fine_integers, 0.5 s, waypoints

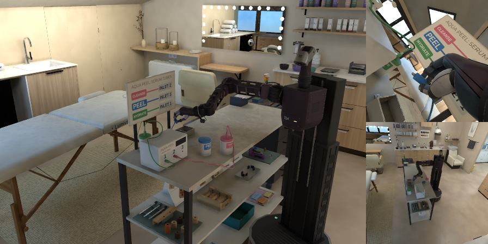R 559 -474 1023, 40 -54 -74, 72 -32 62, 8, tips 13 31 103, 20 53 105, 5 51 104, -9 35 47, -18 35 43. Base. Camera 1526 1109 1713, -50 -79 -35, -84 54 0
55855,-47450,102295,20955,11906,1144,809,1320,3098,10317,2029,5265,10516,505,5067,10436,-854,3544,4711,-1834,3510,4259,0,0,0

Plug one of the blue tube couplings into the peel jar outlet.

55857,-47460,102285,20952,11907,1139,0,1477,4443,9768,1834,4339,10190,473,4463,10174,-792,3386,4860,-1803,3512,4245,6,1,1
